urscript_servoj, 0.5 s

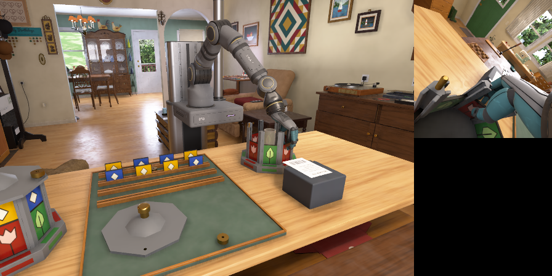R joints 0 42 13 94 -62 12 63, 599 101 89, 1 2 -100, 100 4 1, 19, tips 12 22 104, 17 54 106, 4 54 105. Torso joints 582. Base. Camera 1210 -458 381, -87 37 -32, 40 92 -2
servoj([-0.0010, 0.7409, 0.2315, 1.6469, -1.0843, 0.2154, 1.0935])
rq_move(195)
set_thumb([0.012, 0.022, 0.104])
set_index([0.017, 0.054, 0.106])
set_middle([0.004, 0.054, 0.105])
set_torso([0.582])
set_base([0.000, 0.000, 0.0000])

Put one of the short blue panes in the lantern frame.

servoj([0.0962, 0.6784, 0.3553, 1.6568, -1.0011, 0.2957, 0.9680])
rq_move(196)
set_thumb([0.013, 0.024, 0.104])
set_index([0.018, 0.055, 0.106])
set_middle([0.004, 0.055, 0.106])
